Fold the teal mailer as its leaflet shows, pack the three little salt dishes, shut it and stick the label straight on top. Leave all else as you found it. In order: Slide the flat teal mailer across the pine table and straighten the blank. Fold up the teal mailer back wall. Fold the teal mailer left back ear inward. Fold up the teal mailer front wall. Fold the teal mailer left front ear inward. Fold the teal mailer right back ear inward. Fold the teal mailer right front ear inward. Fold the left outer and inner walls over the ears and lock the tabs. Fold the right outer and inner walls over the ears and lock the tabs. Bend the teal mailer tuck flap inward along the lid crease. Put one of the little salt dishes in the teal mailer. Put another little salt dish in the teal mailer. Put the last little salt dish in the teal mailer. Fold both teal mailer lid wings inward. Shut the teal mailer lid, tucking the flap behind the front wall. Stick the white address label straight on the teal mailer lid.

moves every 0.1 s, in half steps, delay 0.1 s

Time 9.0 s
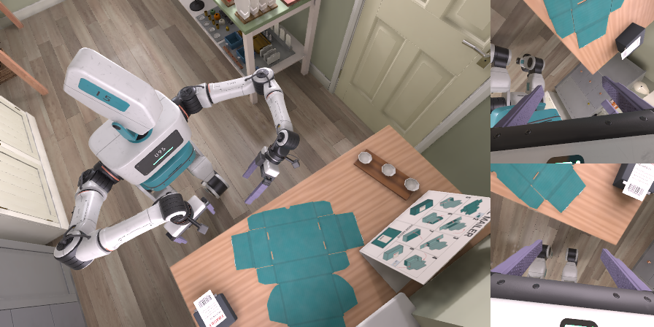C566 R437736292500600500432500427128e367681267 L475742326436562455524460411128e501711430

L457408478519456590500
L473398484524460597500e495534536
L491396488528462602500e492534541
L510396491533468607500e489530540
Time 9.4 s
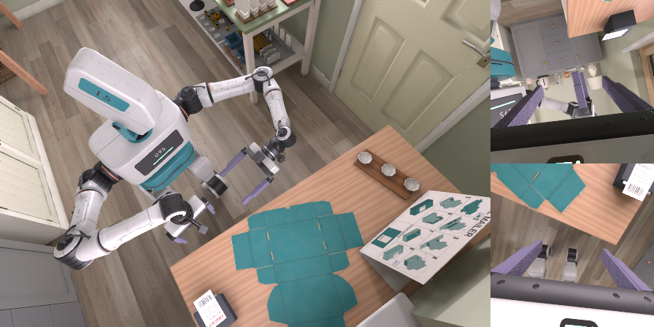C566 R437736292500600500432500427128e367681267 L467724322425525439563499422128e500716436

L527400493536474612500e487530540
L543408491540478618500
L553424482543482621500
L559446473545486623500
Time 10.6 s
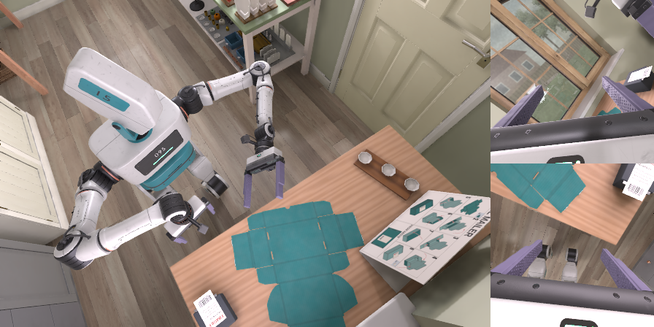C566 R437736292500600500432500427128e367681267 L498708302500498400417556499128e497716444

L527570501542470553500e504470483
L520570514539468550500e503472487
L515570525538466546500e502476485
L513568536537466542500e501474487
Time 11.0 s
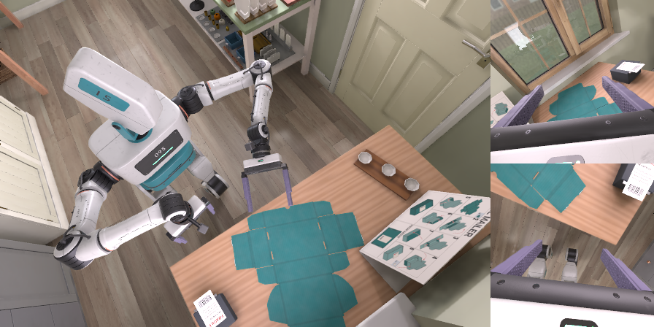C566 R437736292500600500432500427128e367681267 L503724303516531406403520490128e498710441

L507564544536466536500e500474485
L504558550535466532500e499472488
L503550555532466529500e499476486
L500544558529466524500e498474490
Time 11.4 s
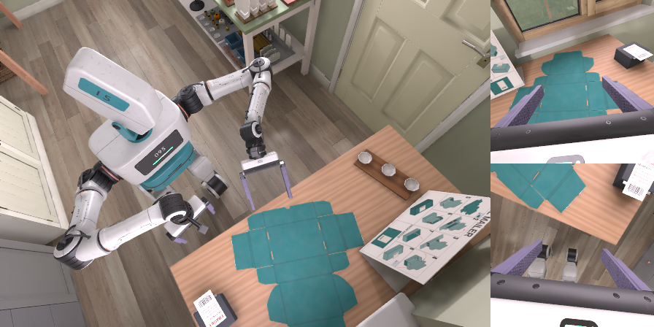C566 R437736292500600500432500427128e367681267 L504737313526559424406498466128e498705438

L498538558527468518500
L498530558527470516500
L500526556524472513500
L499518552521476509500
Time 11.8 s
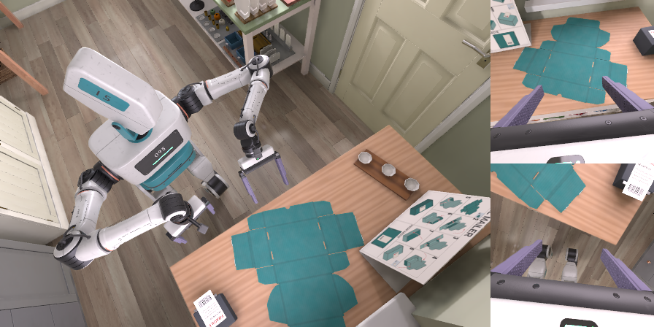C566 R437736292500600500432500427128e367681267 L504744325532575442416494446128e498701437

L498514548518478508500e497482497
L500510541514482507500e495482497
L501508535512484505500
L499506527511488503500
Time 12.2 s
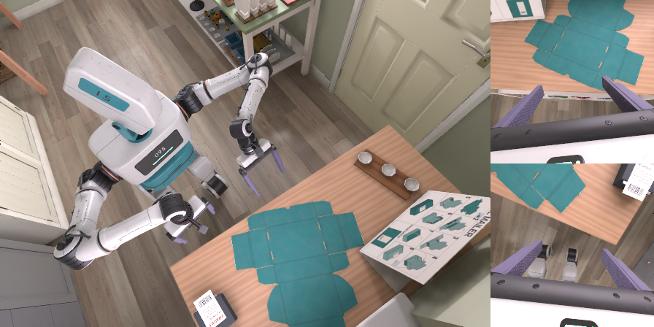C566 R437736292500600500432500427128e367681267 L503747335535584458426497432128e497698436

L499504519508492500500
L499502511
hold
L500498500500500502500
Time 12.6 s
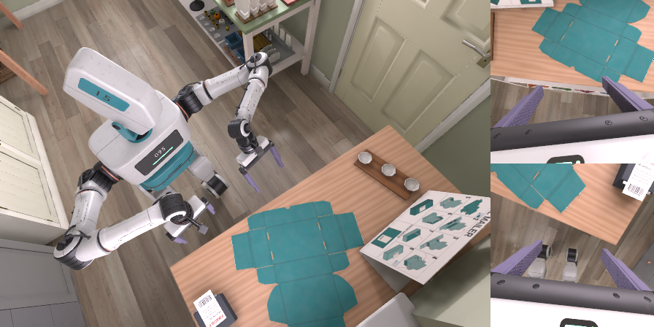C566 R437736292500600500432500427128e367681267 L503748340537586466431500427128e497697436

hold
hold
hold
R500500502
R502502508504504499500
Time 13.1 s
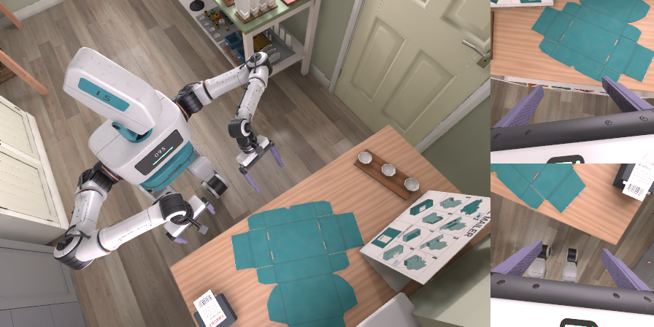C566 R437736292500600500432500427128e367681267 L503748340536587466431500427128e497697436

R504502517510508498500
R504504526516514496500
R504504534519518495500e490504494
R506502542524522496500e488504495
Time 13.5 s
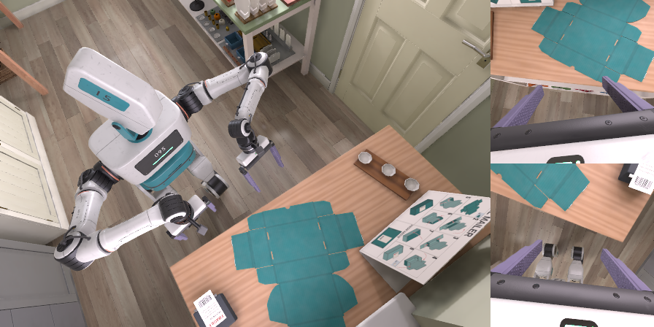C566 R438736295502600506427506432128e367682266 L503748340536587466431500427128e497697436

R509498551530528497500e488506493
R511494559536534497500e484512487
R514486564541540500500e484514487
R515478568546544503500e483514488 L500502500
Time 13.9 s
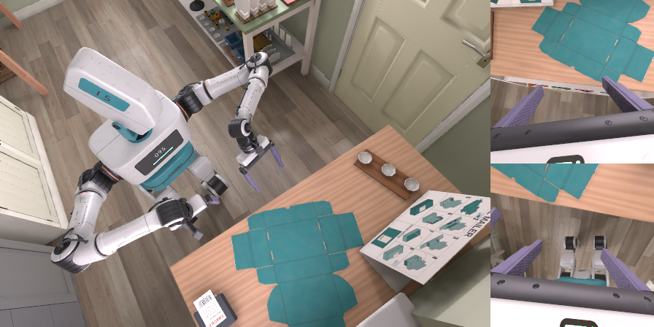C566 R440736308509595531413523456128e363684263 L503748340536587466431500427128e497697436

R518468570553548507500e478516485
R520456571559552512500e476518485
R523444566564556517500e476520485
R527430557570560524500e471522485
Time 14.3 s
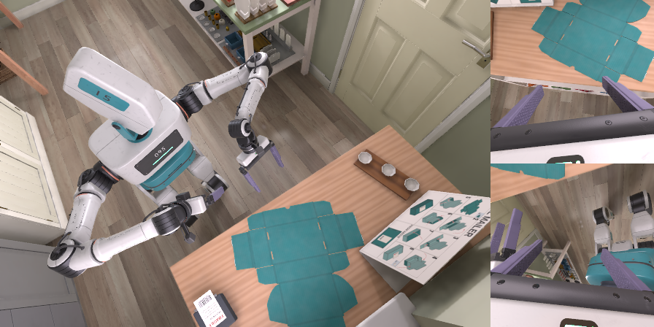C566 R444728324521577561403524502128e358687260 L503748340536587466431500427128e497697436

R532418546576560530500e471522485
R536410530582560537500
R540404511587560544500
R542404487593560551500
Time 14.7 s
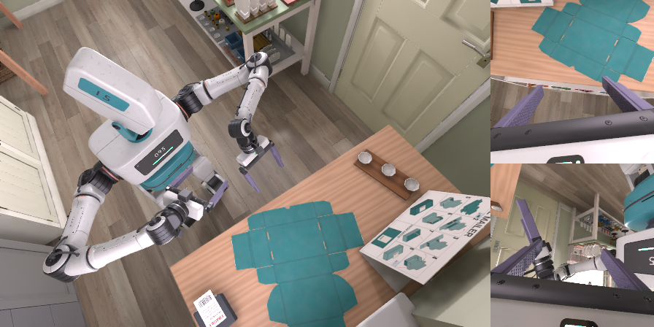C566 R451709333540541582415483550128e352692257 L503748340536587466431500427128e497697436

R547408464597556556500
R547416443601552559500
R548430420608550561500
R545448400613548562500
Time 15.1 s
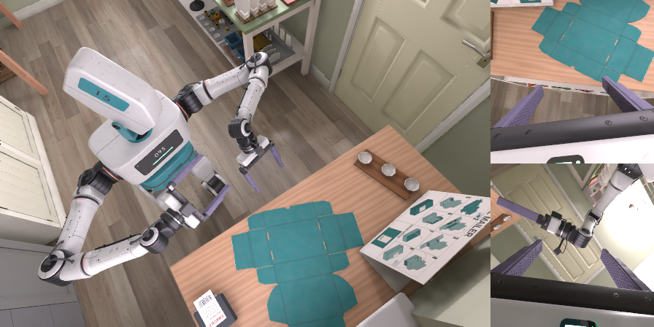C566 R461690323565503576460416538128e344698255 L503748340536587466431500427128e497697436

R544470380616546561500
R544494371612548559500
R541514376595550550500
R531528387579550542500
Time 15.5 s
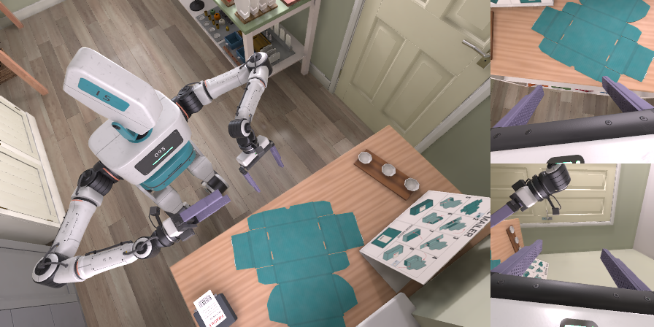C566 R471685297590488541505408462128e337701254 L503748340536587466431500427128e497697436

R519544394570548540500
R504560400566548539500
R488574410561548538500
R474584422559546537500
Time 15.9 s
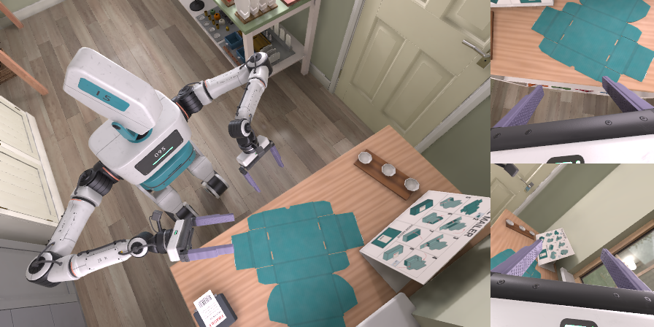C566 R474696274600506503506443418128e334699255 L503748340536587466431500427128e497697436

R462588431556546535500
R449592445550546537500
R439592455546544536500
R432590468542542535500
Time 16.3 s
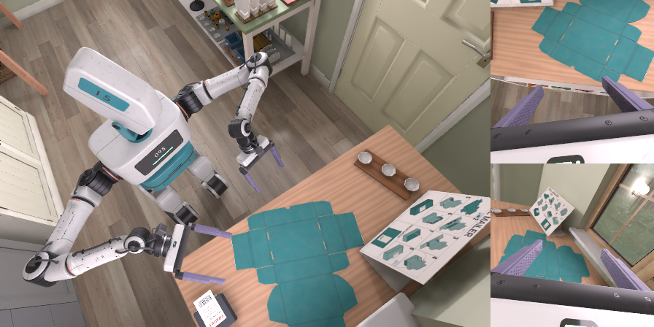C566 R465716260590537479485481403128e332699255 L503748340536587466431500427128e497697436

R426584475537542534500
R424576484533538533500
R423568490528536530500
R422560495522532530500
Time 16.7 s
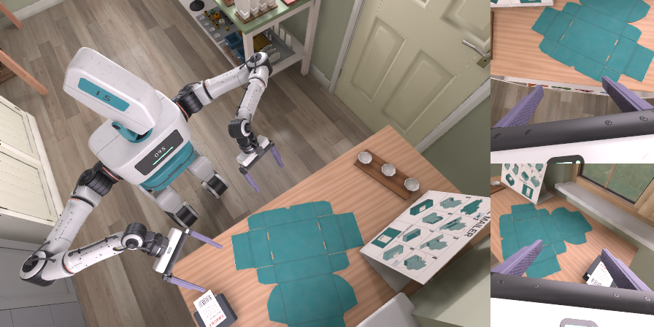C566 R449734256570564468458500409128e330698256 L503748340536587466431500427128e497697436

R427550498519528528500
R435540502517526525500
R441532504513522519500
R450526504511518518500
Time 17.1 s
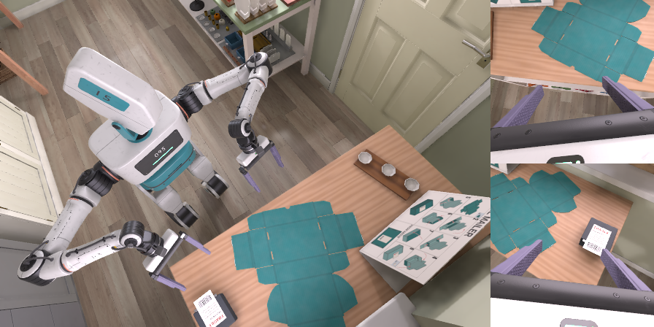C566 R433744255549580465439502420128e329698256 L503748340536587466431500427128e497697436

R460520504508514515500
R472514503505510511500e499492502
R482508502504506507500e499492502
R490502500
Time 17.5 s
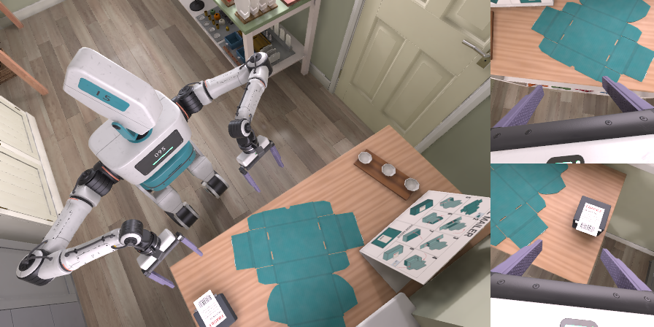C566 R425748256537586466432500427128e329697256 L503748340536587466431500427128e497697436

hold
hold
hold
B500500502
B500500507
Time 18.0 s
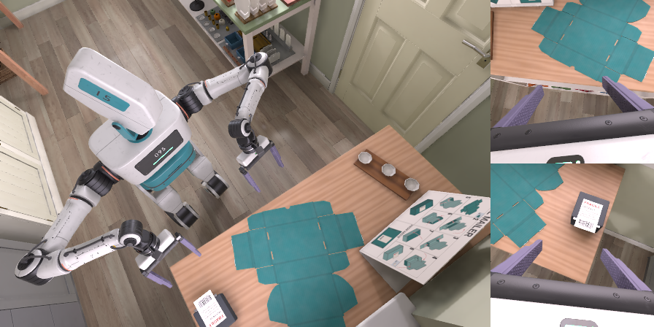C566 R424748256536587466432500427128e329697256 L503748340536587466431500427128e497697436

B500500515
B500500523
R502500501 L500500502 B500500531
B500500538
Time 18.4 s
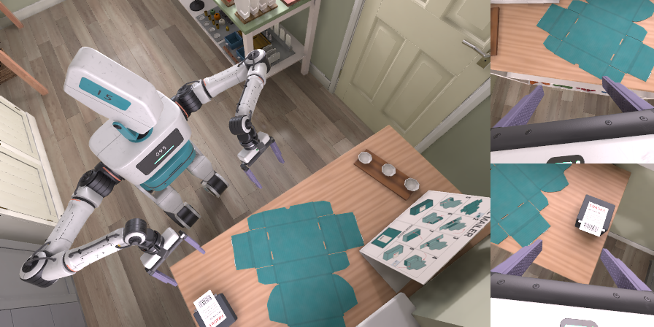C566 R431748259538587468436500424128e337697254 L505748347538587468435500424128e493697444

R502500501 L500500502 B500500545
B500500552
B500500558
L500500502500498500500 B500500563
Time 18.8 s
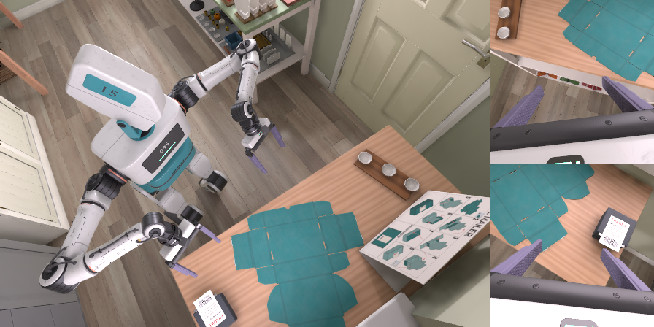C566 R449748269543587474447500415128e358697249 L509748367542587474447500415128e482697462

B500500568
B500500572
R500500502 B500500576
B500500578
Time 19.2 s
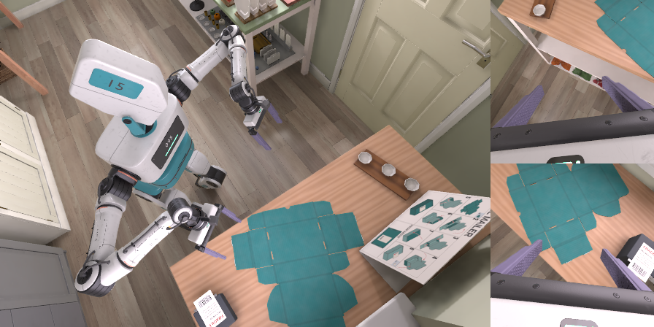C566 R471748287547587484467500406128e388697249 L509748396547587484467500406128e462697484

B500500580
B500500581
B500500582
B500500581
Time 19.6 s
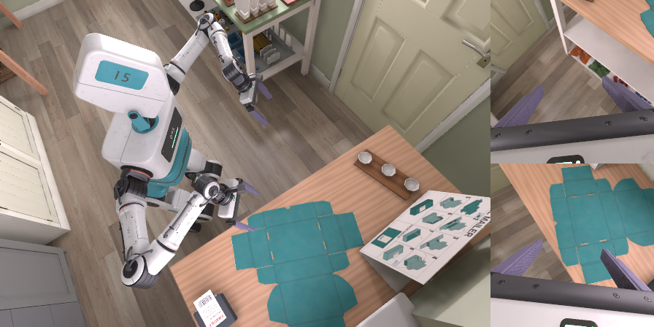C566 R492748315549587496491500400128e420697257 L502748429550587496492500400128e434697502

B500500580
B500500578
B500500576
B500500572
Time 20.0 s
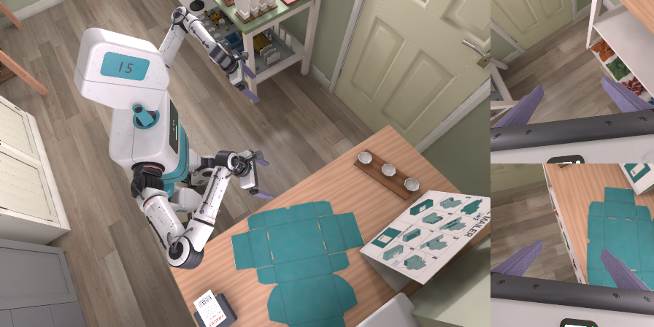C566 R505748345549587508516500401128e449697272 L486748459549587508516500401128e403697513

B500500568
B500500563
B500500557
B500500551
